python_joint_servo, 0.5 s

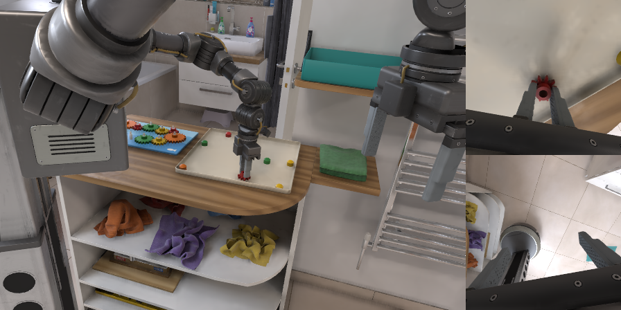R joints -30 137 33 101 -74 37 132, 476 -436 414, 0 0 -100, 0 -100 0, 110. L joints 79 29 -106 91 -69 -10 -20, 512 229 28, 0 0 -100, 15 -99 0, 23. Torso joints 792. Base. Camera 140 -755 619, 28 85 -45, 96 -28 6
right.servo_j([-0.522, 2.394, 0.579, 1.764, -1.296, 0.650, 2.307])
right.gripper.move(0.110)
left.servo_j([1.373, 0.505, -1.851, 1.589, -1.200, -0.182, -0.348])
left.gripper.move(0.023)
torso.move(0.792)
base.move(0.000, 0.000, 0.000)

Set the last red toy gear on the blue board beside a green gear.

right.servo_j([-0.520, 2.395, 0.580, 1.767, -1.297, 0.651, 2.310])
left.servo_j([1.465, 0.630, -1.860, 1.818, -1.251, -0.169, -0.251])
left.gripper.move(0.012)
